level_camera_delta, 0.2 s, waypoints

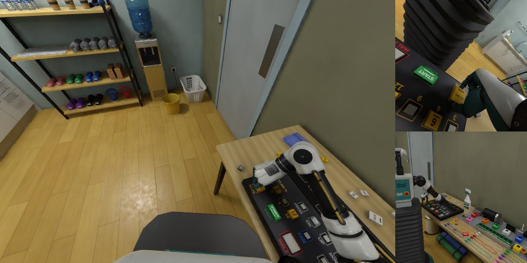R 260 584 207, -1 100 0, -96 -1 -29, 23, tips 16 19 124, 15 70 126, 6 45 62, -10 43 56, -22 42 51. Base. Camera 650, 0 75 67, 100 0 0

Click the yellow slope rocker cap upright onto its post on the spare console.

R500498500500500500503t500497500i500503500m500500500r500500500l500500500 B500500500
